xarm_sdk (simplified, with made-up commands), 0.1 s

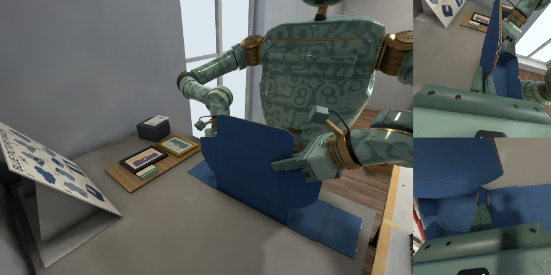R 470 -115 80, 31 30 -90, 6 -95 -29, 0. L 528 76 191, -2 -81 -58, -100 2 1, 3. Base. Camera 915 194 474, -67 -57 -48, -62 78 -5
right.set_servo_cartesian([470.0, -114.6, 79.8, -161.9, -18.2, -2.1])
right.set_gripper_position(0)
left.set_servo_cartesian([527.9, 75.9, 191.4, 179.2, -54.6, -90.7])
left.set_gripper_position(20)
base.move(0.0, 0.0, 0.0)

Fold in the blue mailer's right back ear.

right.set_servo_cartesian([461.9, -124.5, 97.5, -165.3, -18.3, -2.3])
right.set_gripper_position(116)
left.set_servo_cartesian([527.5, 75.8, 189.1, 179.0, -54.5, -90.7])
left.set_gripper_position(0)
base.move(-0.1, -0.1, 0.0)
